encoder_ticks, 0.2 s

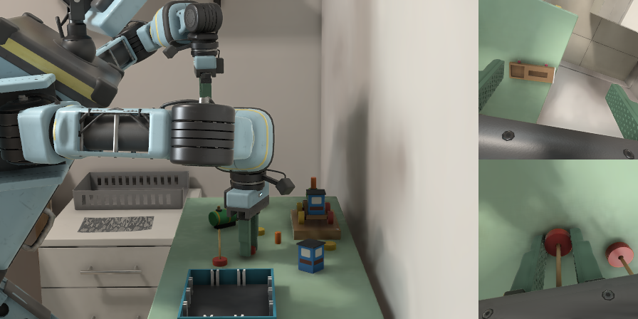R joints 128 37 -105 113 -91 77 -76, 463 -142 18, 0 0 -100, -45 -89 0, 27. L joints 154 61 -95 121 114 -101 61, 411 283 236, 0 0 -100, 0 100 0, 110. Torso joints 306. Base. Camera 307 -1585 509, 10 97 -21, 99 -10 -2
3505,2463,855,3337,1009,2929,1178,27,3806,2748,964,3420,3346,896,2740,110,306,0,0,2048

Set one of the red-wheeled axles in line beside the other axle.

3500,2463,852,3338,1003,2926,1180,21,3805,2748,964,3420,3346,896,2740,110,306,0,0,2048
